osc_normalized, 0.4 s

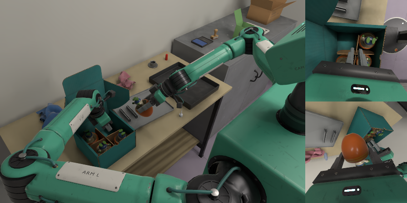R 588 -25 198, 45 58 -67, -60 76 25, 75. L 631 140 137, -2 -30 -95, -100 9 -1, 14. Base. Camera 31 467 906, 52 -52 -68, -68 -74 4

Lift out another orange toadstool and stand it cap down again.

[-0.002, -0.001, 0.001, 0.000, -0.005, 0.011, -0.32, 0.009, -0.001, -0.072, 0.004, 0.006, -0.002, 0.74, 0.000, 0.000, 0.000]
